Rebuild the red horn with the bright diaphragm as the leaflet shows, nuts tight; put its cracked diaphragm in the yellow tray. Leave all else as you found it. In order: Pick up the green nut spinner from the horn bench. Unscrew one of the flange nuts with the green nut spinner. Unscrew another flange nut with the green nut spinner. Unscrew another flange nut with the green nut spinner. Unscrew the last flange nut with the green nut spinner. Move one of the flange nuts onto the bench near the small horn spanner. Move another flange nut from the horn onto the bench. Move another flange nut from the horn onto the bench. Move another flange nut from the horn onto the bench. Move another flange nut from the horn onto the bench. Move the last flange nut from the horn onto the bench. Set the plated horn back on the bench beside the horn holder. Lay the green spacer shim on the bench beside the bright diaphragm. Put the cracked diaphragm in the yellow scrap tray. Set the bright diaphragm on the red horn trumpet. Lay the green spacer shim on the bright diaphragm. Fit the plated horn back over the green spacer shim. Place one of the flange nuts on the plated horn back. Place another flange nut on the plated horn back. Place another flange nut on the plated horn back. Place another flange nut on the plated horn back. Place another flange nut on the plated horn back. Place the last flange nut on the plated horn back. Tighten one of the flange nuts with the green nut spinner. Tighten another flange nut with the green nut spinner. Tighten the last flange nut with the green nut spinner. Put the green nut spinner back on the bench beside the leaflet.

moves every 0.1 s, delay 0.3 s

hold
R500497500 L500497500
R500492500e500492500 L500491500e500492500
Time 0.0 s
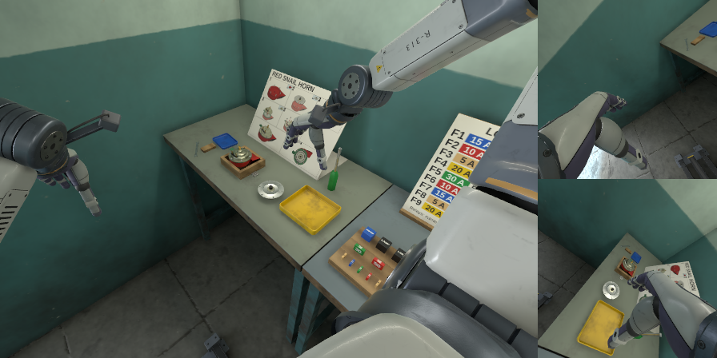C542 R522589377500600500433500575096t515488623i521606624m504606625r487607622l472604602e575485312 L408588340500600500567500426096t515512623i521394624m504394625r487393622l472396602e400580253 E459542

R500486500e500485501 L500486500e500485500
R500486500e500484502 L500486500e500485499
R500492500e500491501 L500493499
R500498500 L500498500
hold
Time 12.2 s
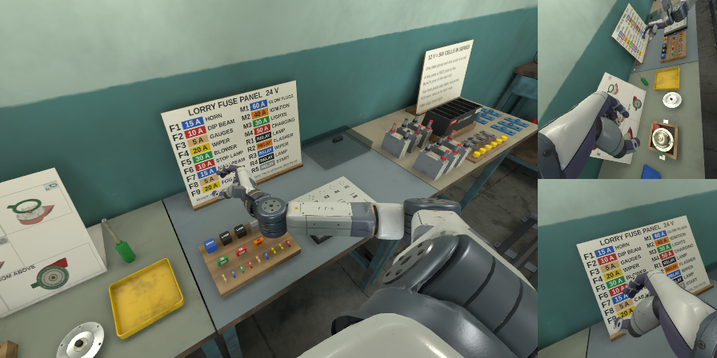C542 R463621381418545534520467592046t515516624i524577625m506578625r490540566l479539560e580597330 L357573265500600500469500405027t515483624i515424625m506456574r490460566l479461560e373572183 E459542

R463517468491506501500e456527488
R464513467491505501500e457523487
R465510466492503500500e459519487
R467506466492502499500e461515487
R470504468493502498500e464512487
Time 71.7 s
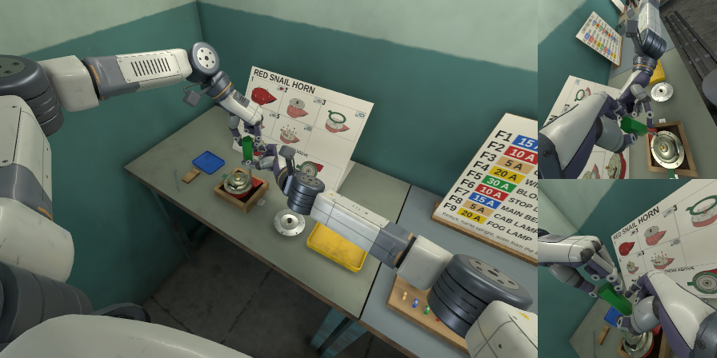C547 R487617381413531538540500591023t515521625i515573625m506544574r490540566l479539559e576595281 L486606382499600500401499510011t515472624i515436626m507455563r490457556l478459551e407544331 E524548

L500500498500465500500e493494494
L500501498500466500500e495506497
L499501499500465500500e498511500
L499500500500462500500
L500500500500459500500
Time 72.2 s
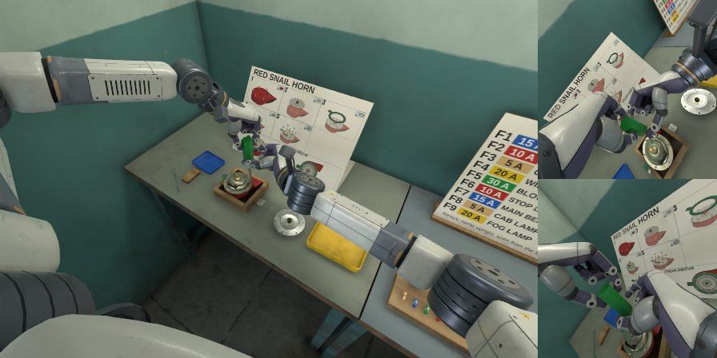C547 R487617381413531538540500591023t515521625i515573625m506544574r490540566l479539559e576595281 L485606381500600500417500444011t515472624i515436626m507455563r490457556l478459551e398537324 E524548

L501500499500455500500
L501500499500450500500
R500500500 L502500499500446500500e541493524
L502500499500444501500
L502500499499444501500
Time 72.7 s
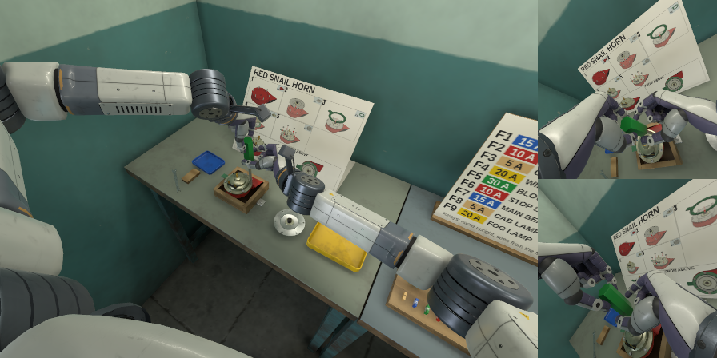C548 R487617381413531538540500591023t515521625i515573625m506544574r490540566l479539559e576595281 L485606381500600500473500404011t515472624i515436626m507455563r490457556l478459551e402540327 E524548

L502500499499445501500e548500519
L502500499499445501500
R499500500 L503500499499445501500e547497512
L503501499499444500500e547488508
L503500500500445500500e543484504
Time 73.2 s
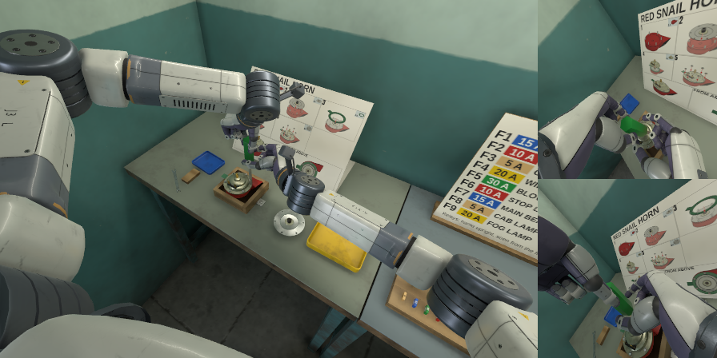C548 R487617381413531539541500591023t515521625i515573625m506544574r490540566l479539559e576595281 L485606380501600500564500423011t515471624i515436626m507455563r490457556l478459551e423539338 E524548

L502499500500457500500e532489502
L501499501500477500500t503486496
hold
hold
L500500499
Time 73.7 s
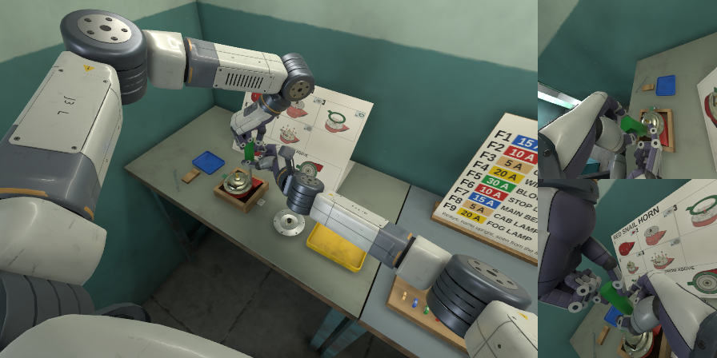C548 R487617381413531539541500591023t515521625i515573625m506544574r490540566l479539559e575595281 L486607380500600501600500505011t514472624i515436626m507455563r490457556l478459551e444535342 E524548

Rt500505500i500496500 Lt501490497i501510497
Lt500497499i500503499
Rt500505500i500496500 Lt500501500i500499500
Rt500505500i500496500 Lt500503500i500497500
Rt500504500i500496500 Lt500505500i500495500
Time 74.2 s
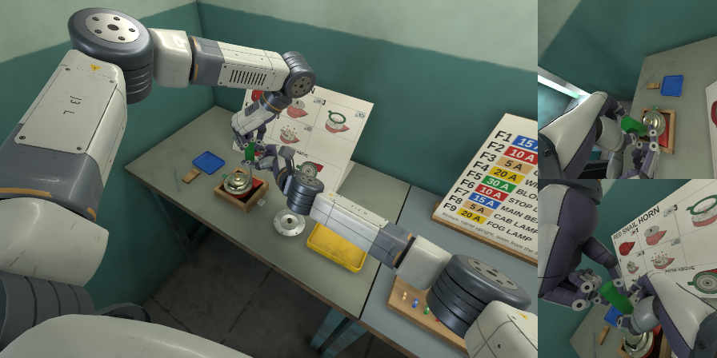C547 R487617381413531538540500591021t515521625i515573625m506544574r490540566l479539559e576595281 L487607380500600500599500511011t516472624i515436626m507455563r490457556l478459551e446535342 E524548

Rt500504500i500495500 Lt500509500i500490500m500501505r500502503l500500503
Rt500502500i500495500 Lt500506500i500493500m500502507r500503504l500501503
Rt500504499i500496499r500500499 Lt500503500m499502507r500502506l501502506
Rt501509497i501492497m500500497r500500497l500501498 Lm499500506r500501503
Rt501514496i502489496l500500497 Li500501500r500500502l500500503
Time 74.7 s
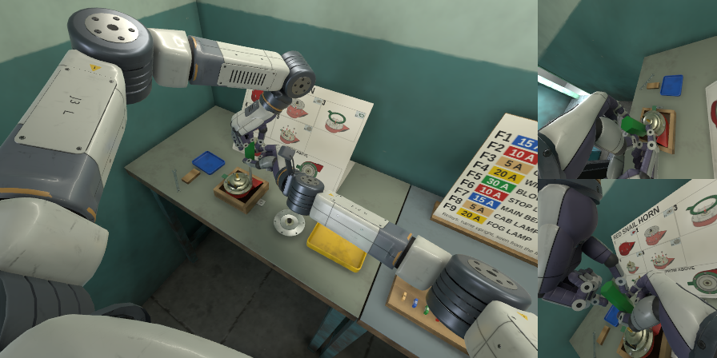C548 R487617381413531538540500591012t515528625i516567626m506544574r490540566l479539559e576595281 L487607380500600500599500510020t515478624i515429626m507456564r490457557l478459552e446535342 E524548

Rm500500497r500500497l501500497 Lt500499500m500499503r500500502l500500502
Ri501489497m500500497r500500497l501500498 Ll500500502
Rm500500497r500500497l501501498 L500500500500502500500r500500502
Rm500500497r500500497l500500498 L500500501500510500500r500500502
L499500501500520500500r500500502
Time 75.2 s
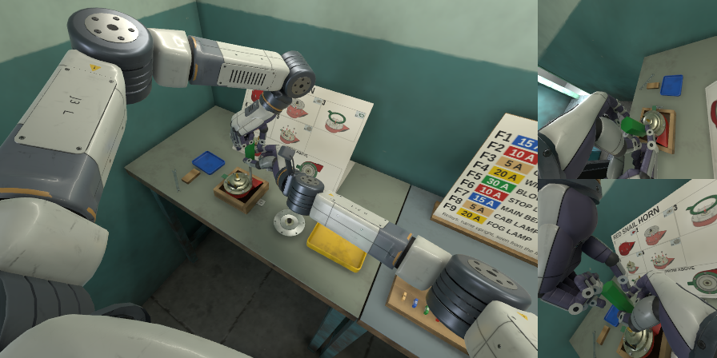C548 R487617381413531538540500591010t515529624i516565625m506544571r490540563l479539557e576595281 L487607380500600500599500510024t515481624i515426626m506457573r490460563l478460558e446535342 E524548

Rm500500497r500501497l500500498 L499500501500535500500e483489496
L499500501500547500500
R500500499 L499499500500554500500e467487492
Rm500500497r499501498l500501498 L499500500500555500500
L500500501500555500500e457493487
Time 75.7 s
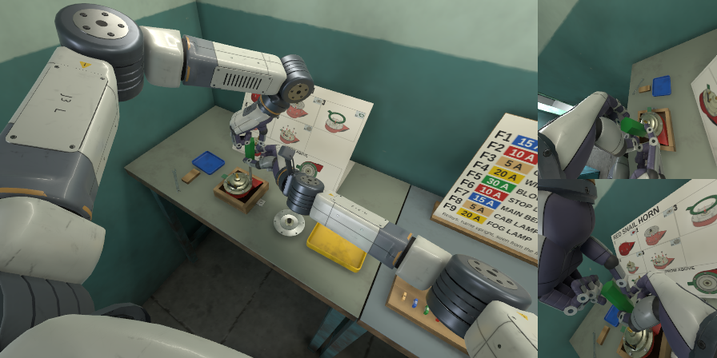C548 R487617381413531538540500591010t515529624i515565625m507544567r490540559l479539554e576595281 L486607380500600500599500483024t515480624i515426626m506457574r490460566l478461559e442532341 E524548

R500500500 L500501501500554500500e451504485
Rm500501499r500502499l500501499 L500500500500554500500
L499500500500555500500
L499500501500554500500
L500500500500552499500
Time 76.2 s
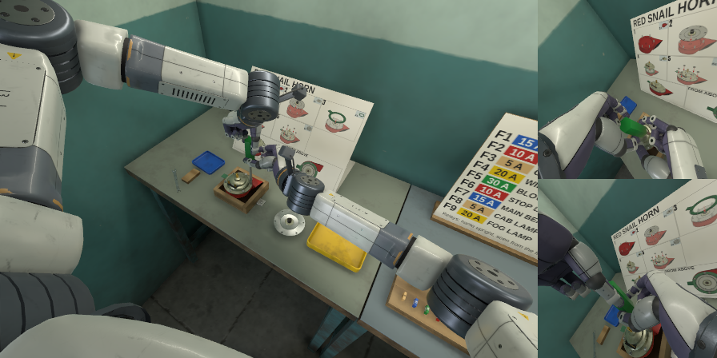C547 R487617381413531538540500591010t515529624i515565625m507544563r490541556l478541551e576595281 L486606381500600500541500409024t515480624i515426626m506457574r490460566l478461559e422529336 E524548

L500500501499546499500
L500500501499540499500
L500500501500536499500
L500500501500535500500
L499500501500535500500
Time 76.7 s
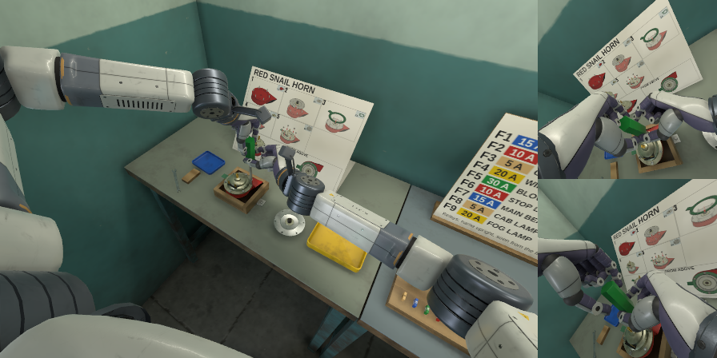C547 R487617381413531538540500591011t515529624i515565625m507545562r490543556l478542551e576595281 L487606381499600500452499412024t515480624i515426626m506457574r490460566l478461559e402535326 E524548

L500500500500535499500
L500501500500537499500
L500500500500540500500
L501500500500543500500
L501500499500548500500e529509519
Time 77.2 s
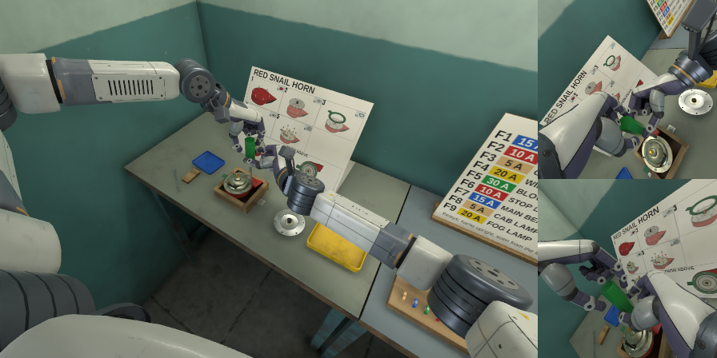C548 R487617381413531539541500591011t515529624i515565625m507545562r490543556l478542551e576595281 L486606381500600500410500457024t515480624i515426626m506457574r490460566l478461559e400539326 E524548

L501500499500553500500
L500499500500555500500
L500500500500556500500e551506522
L500501500500556500500
L500501500500555501500e554499514
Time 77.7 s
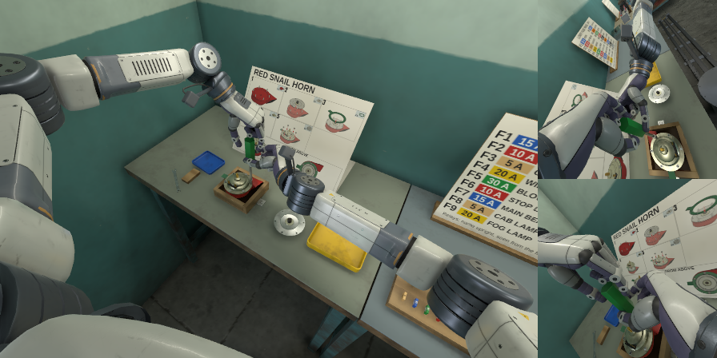C548 R487617381413531539541500591011t515529624i515565625m507545562r490543556l478542551e576595281 L486606381500600500406500534024t515480624i515426626m506457574r490460566l478461559e411545334 E524548

L499500500500555501500
L499499500501555501500
L499500500501555501500e536495504
L499500501501552502500
L499499501501534502500
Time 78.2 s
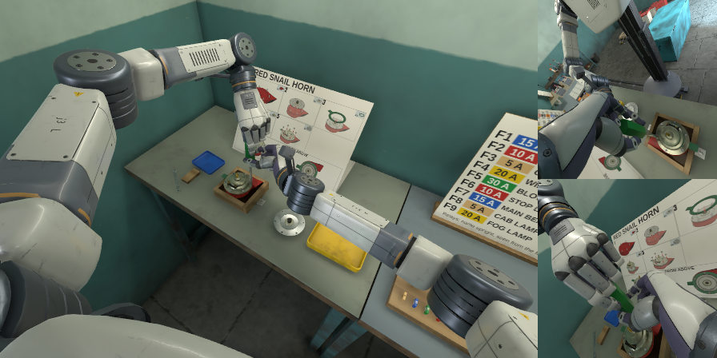C548 R487617381413531539541500591011t515529624i515565625m507545562r490543556l478542551e576595281 L486606380501600500477501597024t515480624i515426626m506457574r490460566l478461559e437547342 E524548

L499500501501514501500
hold
L499500501500500501500
hold
L501500500
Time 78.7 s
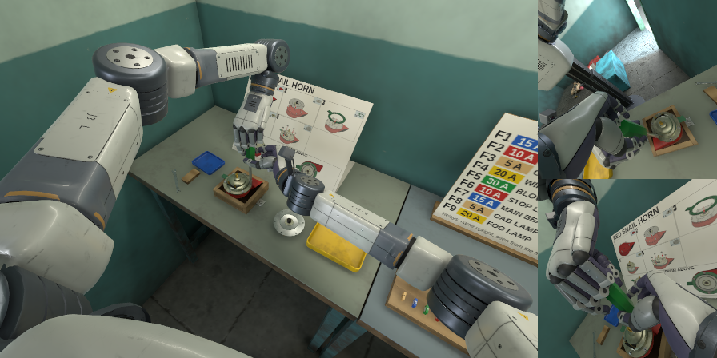C547 R487617381413531538540500591011t515529624i515565625m507545562r490543556l478542551e576595281 L486607381501600500544500590024t515480624i515426626m506457574r490460566l478461559e447545344 E524548

hold
Rt500506499i501494499 Lt500495500i500506500
Rt501500500i500499500
Rt500498500i500502500 Lt500495500i500506500
Rt500496500i500504500 Lt500496500i500506500
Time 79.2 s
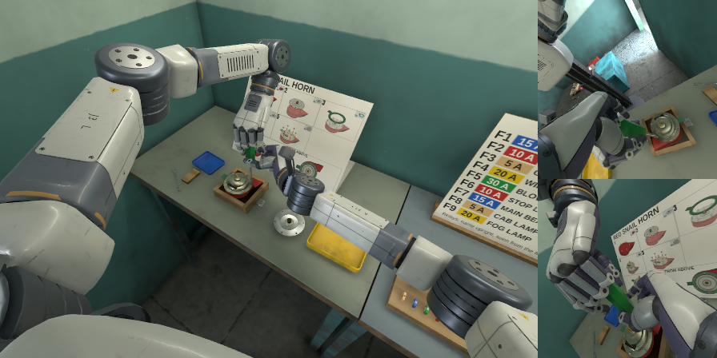C548 R487617381413531538540500591011t515529624i515565625m507545562r490543556l478542551e576595281 L486607381500600500544500590024t515480624i515426626m506457574r490460566l478461559e448545343 E524548

Rt500493500i500507500m500499503r500499502l500499501 Lt500496500i500506500
Rt500493500i500505500m500499507r500497503l501498505 Lt499496500i500506500
Rt500496500m500498507r500498506l500499504 Lt500498499i500504499
Rm500500506r500499504l501498504 Lt500493498i501508497m500500499r500500499l501500499
Rm500500505l501499504 Lt501488497i502512496m500500497r500500497l501500497
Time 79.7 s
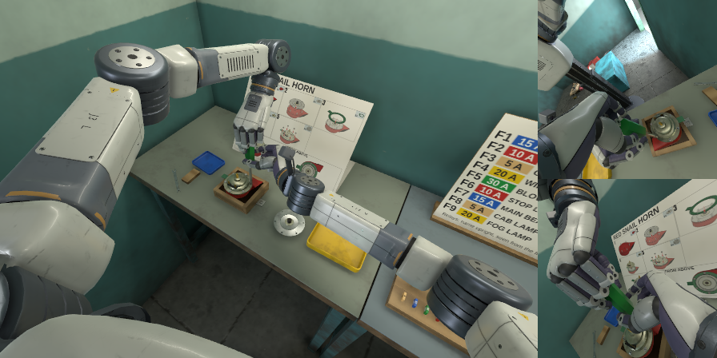C548 R487617381413531538540500591018t515525624i515570625m507545563r490543556l478541551e576595281 L486607381500600500544500590013t515474625i515435626m506457574r490460566l478461559e448545343 E524548

Rr500500502l501499504 Lt501486496i502512496
Rr500500502 Lm500500497r500500497
Rr500500502 Lm500500497r500500497l500500498
Rm499500501r500500502 Li502512496m500500497l501500498
Rr500500502 Lm500500497r500500497l501499498
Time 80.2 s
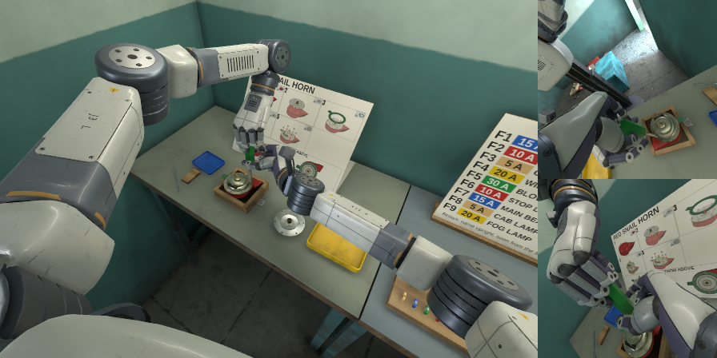C548 R487617381413531538540500591022t515521624i515573625m507543573r490541562l479539558e576595281 L486607381500600500544500590011t515473624i515437625m506456572r490460563l479461557e448545343 E524548

Rm500500501r500500502 L500500500500495500500m500500497l500499498
L500500499500486500500t502487497m500500497r500499497l500500498
L500500499500472500500m500500497l500500498e488501498
L500500499501458500500
L500500499501449499500m500499498r499499498l500499499
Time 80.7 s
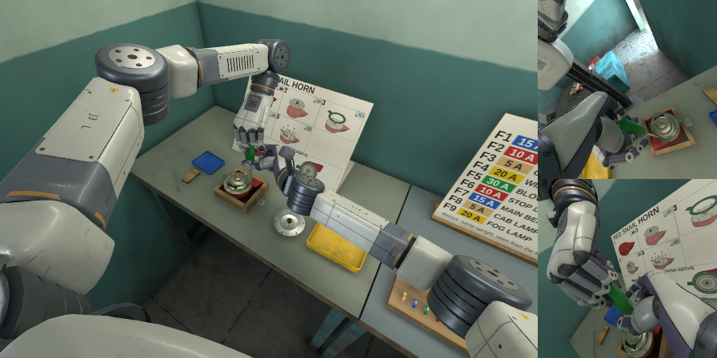C548 R487617381413531538540500591022t515520624i515573625m506543574r490540565l479539559e576595281 L486607381500600500541500591011t515473624i516437625m506456567r490460559l479460554e448545343 E524548

L500500499500446499500e456502493
L500500499500445499500
L501500499500444499500r500498499l500499499e447497486
L501500500500445499500
L501500500500444499500e449493479
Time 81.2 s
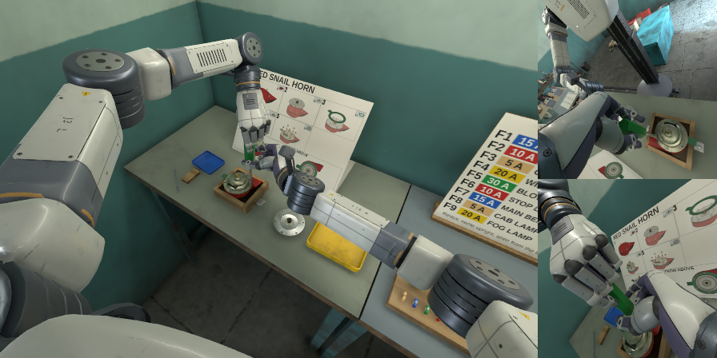C548 R487617380413531538540500591022t515520624i515573625m506543574r490540566l479539559e576595281 L486606380500600501470499596012t515473624i516437625m506455563r490459556l478459552e435547342 E524548

L501500500500445499500
L501500501500446499500
L501500501501450499500e469488480
L502500501501456499500e479481484
L501500501501461499500
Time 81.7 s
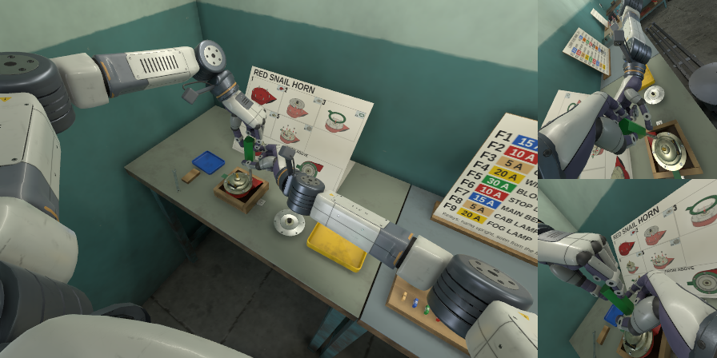C548 R487617381413531538540500591022t515520624i515573625m506543574r490540566l479539559e576595281 L487606380499600500404499528012t515473624i516437625m506455563r490457556l478458551e410544333 E524548

L501500501500464500500
L500500501500465500500e496495496
L501500501500466500500e496505498
L500500501500465500500e498515501
L500500502500461500500e503518505
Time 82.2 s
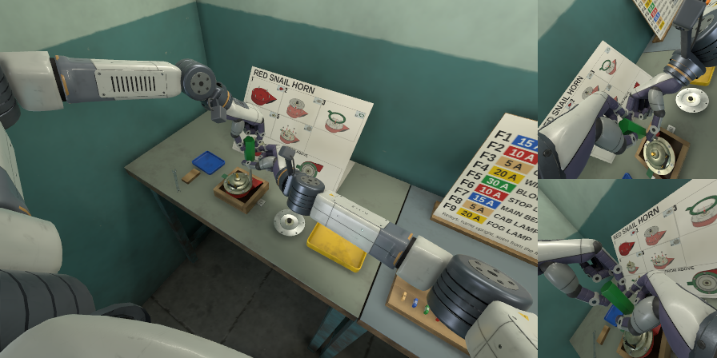C547 R487617381413531538540500591022t515521624i515573625m506543574r490540566l479539559e576595281 L487607381499600500411500454012t515473624i516437625m506455563r490457556l478458551e400537326 E524548

L499500503501456499500
L499500503501451500500
L499500502500448500500
L499500502500445500500e539496522
R500500501 L498500502500444500500
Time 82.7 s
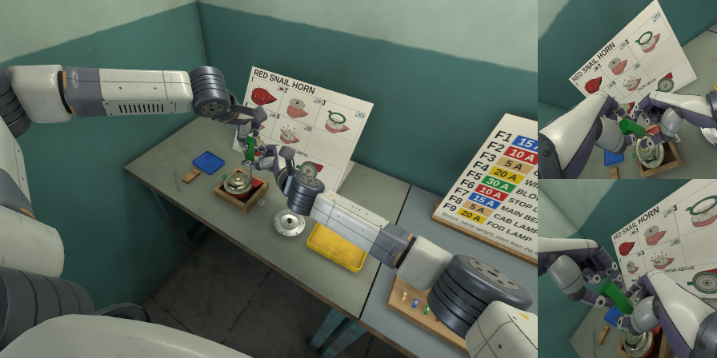C548 R487617381413531538540500591022t515521624i515573625m506543574r490540566l479539559e576595281 L487607382500600500459500409012t515473624i516437625m506455563r490457556l478458551e401542327 E524548

L498500501500444501500e547493520
L498500500500445501500
L498499499499445501500e545500514
L498500498499444501500e546494511
L499500498499445501500e546482507
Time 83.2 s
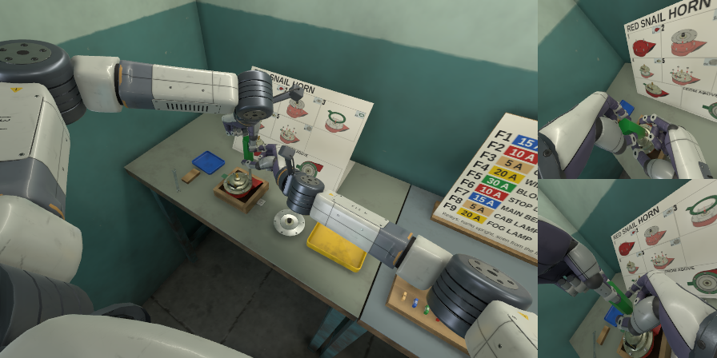C548 R487617381413531538540500591022t515521624i515573625m506543574r490540566l479539559e576595281 L486607382501600500551499414012t515473624i516437625m506455563r490457556l478458551e420541337 E524548

L499500499499445501500e540482503
L499499499500460500500
L499499500500482500500
L499500500
hold
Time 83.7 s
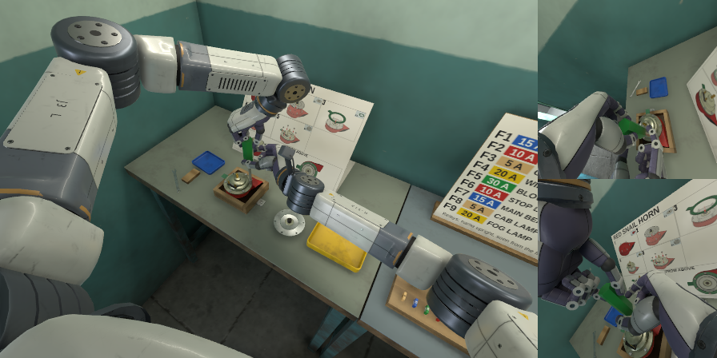C547 R487617381413531539540500591022t515521624i515573625m506543574r490540566l479539559e576595281 L485607382500600500600500494012t515473624i516437625m506455563r490457556l478458551e442536342 E524548

hold
Rt500505500i500496500 Lt502491498i501508498
Lt500498500i500502500
Rt500505500i500496500 Lt500502500i500498500
Rt500505500i500496500 Lt500504500i500497500
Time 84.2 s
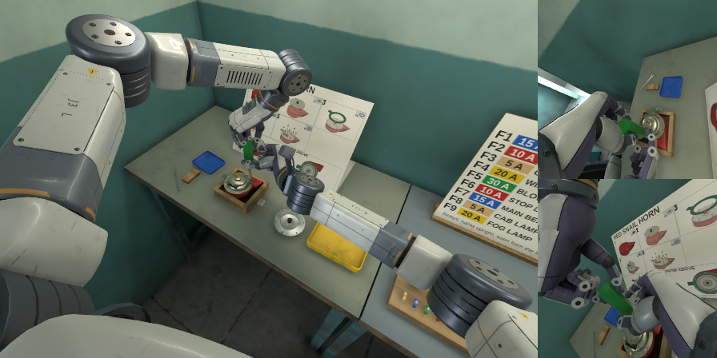C547 R487617381413531538540500591022t515521624i515573625m506543574r490540566l479539559e576595281 L485606382500600500599500510012t515473624i516437625m506455563r490457556l478458551e444536342 E524548

Rt500504500i500496500 Lt500506500i500493500m500500501r500501501l500500501
Rt500505500i500496500 L500500500t500507500i500492500m500501505r500502504l500502504
Rt500500499i500498500 Lt500504500m500502507l500501503
Rt500504499i500496499m500500499 Lm500501507r500501507l500501504
Rt501509498i501491498m500500497r500500497l500501498 Lm500500506r500501505l500500503
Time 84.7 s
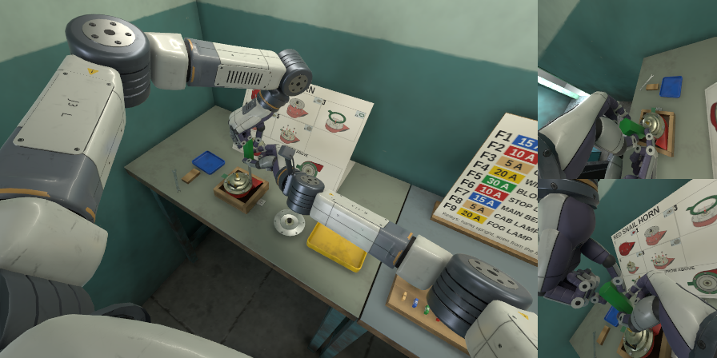C547 R487617381413531538540500591012t515528625i515567625m507543574r490540566l479539559e576595281 L485606382500600500599500510018t516477624i515433625m506455563r490457556l478458551e444536342 E524548

Rt501513497i502488497l501500497 Lr500500504l500500503
Rm500500497r500500497l501500497 Lr500500502l501500502
Rt501513497i502488497m500500497r500500497l501501497 Lr500500502
Rm500500497r500500497l500500498 L500500500500502500500m500500501l501500501
Rm500500497r500500497l500500498 L500500500500511500500e497494499
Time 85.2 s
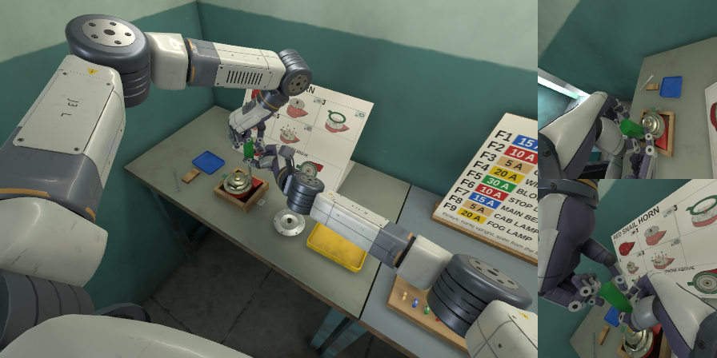C548 R487617381413531538540500591010t515529624i515566625m507543572r490540564l479539557e576595281 L485606382500600500599500510024t515481624i515427625m506457573r490460564l478460556e444536342 E524548

Ri501487496m500500497r500500497l500500498 L501500499500524500500l500501501
R500500499 L501499500500539500500
Rm500500497r500501498l500501498 L500500499500551500500e471486493
R500500499 L500500499500556500500l500500501
L501500499500556500500
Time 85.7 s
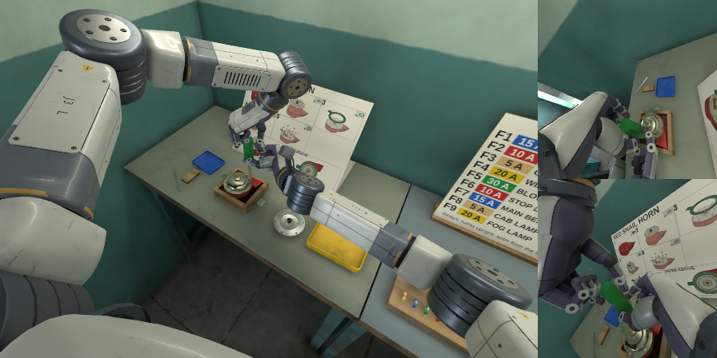C548 R487617381413531538540500591009t515530624i516566625m507543567r490540559l479539554e576595281 L485606381500600500600500494024t515481624i515426625m506457574r490460566l479460558e442534342 E524548

Rt501513496i502488497m500501498r499501499l500501499 L501500500500556500500l501500501e456496486
L501500500500556500500
L502500499500556499500
Rm500501499r500501499l500501500 L502500499500556499500e451517479
R500500500 L500500500500554499500
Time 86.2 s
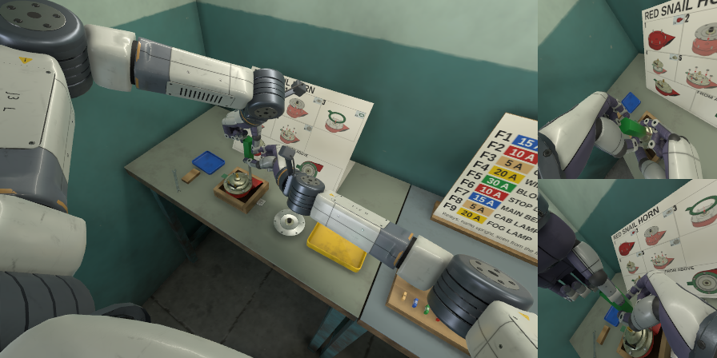C548 R487617380413531538540500591010t515530625i515565625m507544564r490541557l479541552e576595281 L486606381500600500552500415024t516481624i516426625m506457574r490460566l478460559e424530337 E524548

L499500500500550500500
L500500501500544499500
L500500501500538499500e488503492
L500500501500534499500
L500499501500534500500
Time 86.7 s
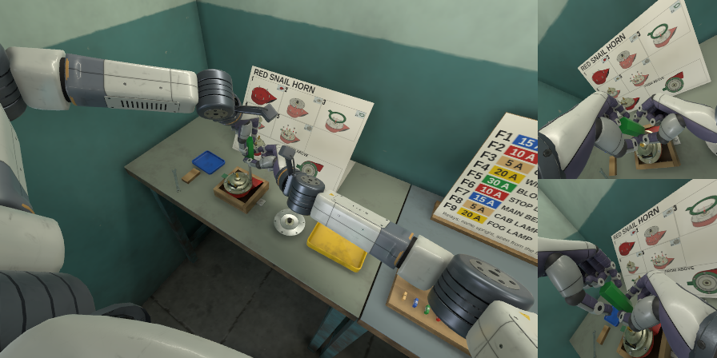C548 R487617380413531538540500591010t515530624i515566625m507545562r490542556l478542551e577595281 L487606381499600500459499409024t516481624i516426625m506457574r490460566l479461560e403535327 E524548

L500500501500535500500e499519502
L500500501500535500500e501526504
L499501500500537500500e505531507
Re500499499 L500500500500542500500e514530512
L500501500500548500500
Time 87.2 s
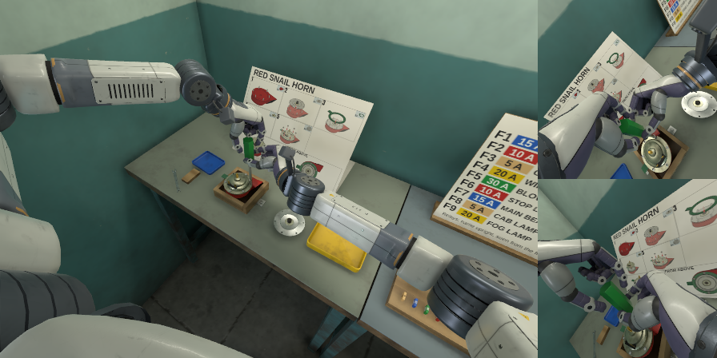C547 R487617380413531539541500591010t515530624i515566625m507545562r490543556l478542551e576595281 L487606381499600500413500451024t516481624i516426625m506457574r490460566l479461560e399539325 E524548

L501500500500552500500
L501499500500556500500
L501500500500557500500
L500500500500554500500e552499521
L500500500500535501500
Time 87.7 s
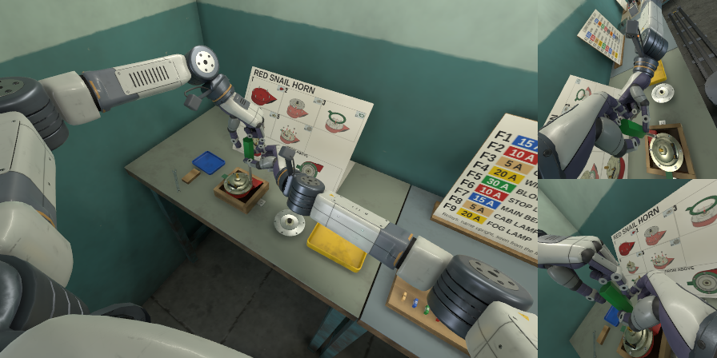C548 R487617380413531539541500591010t515530624i515566625m507545562r490543556l478542551e576595281 L486607381500600500403500526024t516481624i516426625m506457574r490460566l479461560e408552332 E524548

L500499500500514501500
hold
hold
hold
Rt501506498i501493498 Lt499495500i499505500
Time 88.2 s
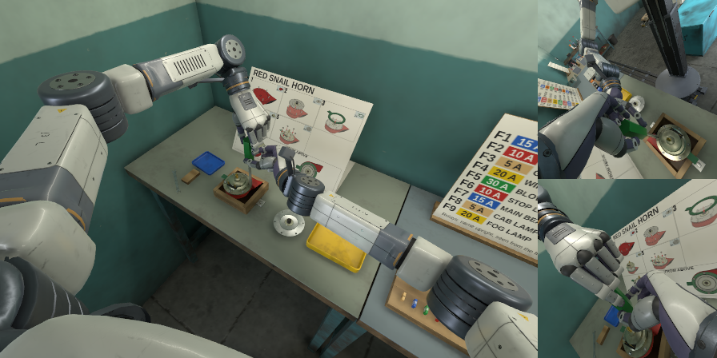C548 R487617380413531538540500591010t515530624i515566625m507545562r490543556l478542551e575596281 L486607380501600500444501583024t516481624i516426625m506457574r490460566l479461560e426553340 E524548

Rt499500500i500499500
Rt500498500i500502500 Li500505500
Rt500496500i500505500 Lt500496500i500505500
Rt500492500i500508500m500499503r500499502l500499501 Lt500496500i500505500
Ri500505500m500499506r500499504l501498505 Lt500496500i500505500
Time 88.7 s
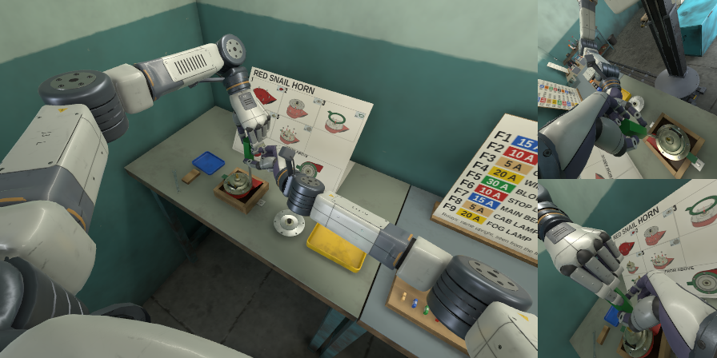C548 R487617380413531538540500591012t515529624i515566625m507545562r490543556l478542551e576596281 L486607380500600500444500583019t515477624i515430625m507457574r490460566l479461560e427553340 E524548

Rt500496500l500499503 Lt500496500i500506500
Rm500500506r500499506l501498503 Lt500498499i500503499
Rm499500506r500499505l501498503 Lt501493498i501507497m500500498r500500499l500500498
Rr500499505 Lt501488497i502511496m500500497r500500497
Rm500500503r500500502l500500502 Lt501487497i502512497m500500497l500500497
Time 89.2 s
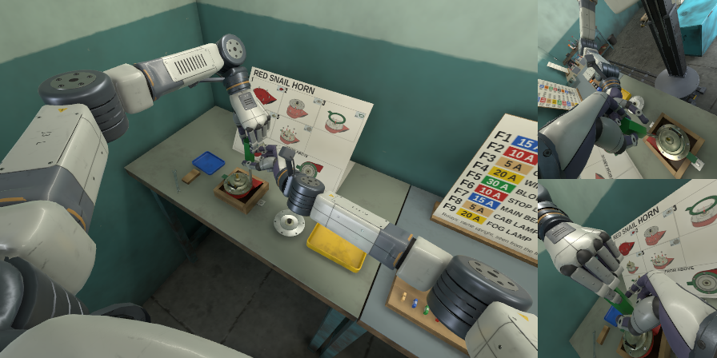C548 R487617380413531538540500591023t515521624i515573625m507544567r490541560l478540555e576596281 L486607380500600500444500583013t515474625i515435626m507457574r490460566l479461560e427553340 E524548

Rr500500501l500500501 Li502511497m500500497r500500497
Rr500500501l500500501 L500499500m500500497r500500497l501499498
Rl500500501 Lm500500497r500500497l501499498
R502500499 L500500500500495500500m500500497r500500497l501499498
R506500497l500501501 L500500500500486500500m500500497r500500497l500500498
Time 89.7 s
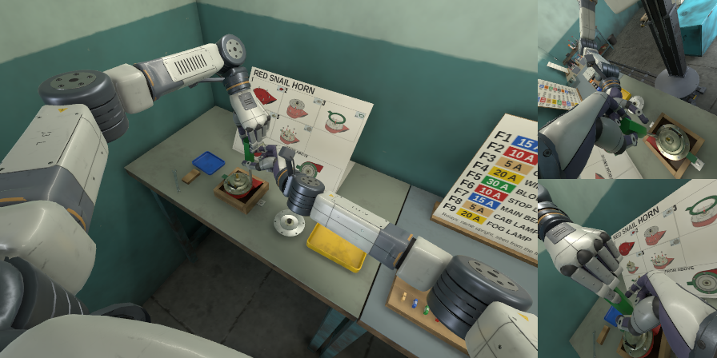C548 R487617380413531538540500591023t515521624i515573625m506544574r490540565l479539558e576596281 L486607380500600500444500583011t515473624i515437625m507456571r490460563l479460557e427553340 E524548

R512500495 L500500500500472500500e473498491
R518500492 L501500501501458500500t502487497m500500497r500499497l500500498
R521500491 L501500501501448500500
R522501490 L500500501500445500500e454493477
R518500492 L500500501500447499500m500499498r499499499l500499499
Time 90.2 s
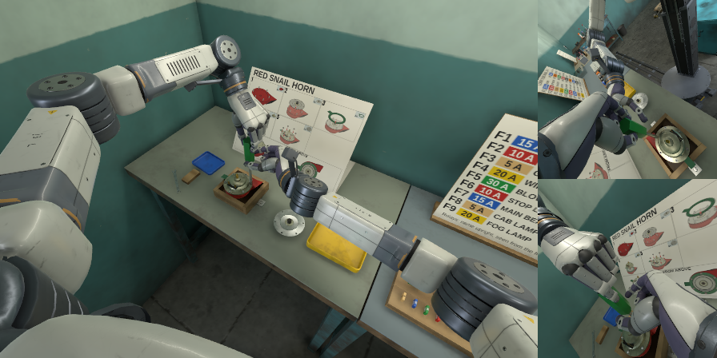C548 R490618379413531539541500591023t515521624i515573625m506544574r490540566l478539559e578596280 L487607381500600500429500570011t515473624i516437625m507456566r490460559l479460554e422553338 E524548

R514500494 L500500502500452499500
R510499497 L500500502501455499500
L500500501501458499500t502488497r500498499
L500500500500459499500e490488492
L499500501500460500500
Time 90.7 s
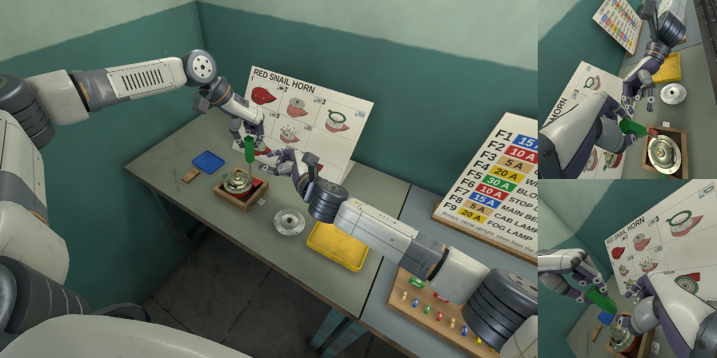C547 R499617375413531539541500591023t515521624i515573625m506544574r490540566l478539559e588596276 L487606382499600500401499487012t515473624i516437625m507455563r490458556l478459552e402549328 E524548

L499500502500459500500
L499500502500458500500
L499500502500454500500
L499500502500449500500
L498500502500446500500
